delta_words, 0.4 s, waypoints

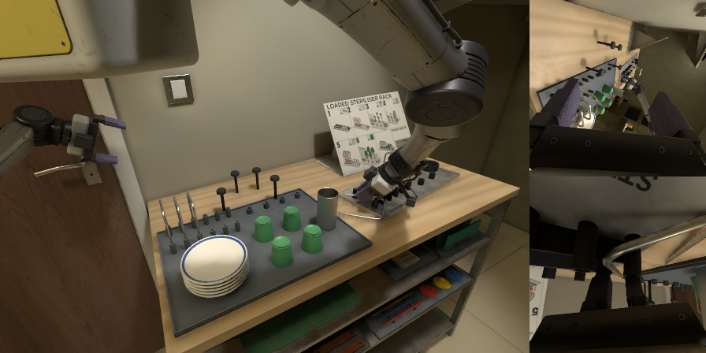R 287 432 704, -48 79 38, -44 16 -88, 20. L -425 208 677, 76 45 48, 44 -89 14, 94. Base. Camera 474, -3 45 89, 100 6 0

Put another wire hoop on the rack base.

R right 0 close 20 L right 0 B500500500
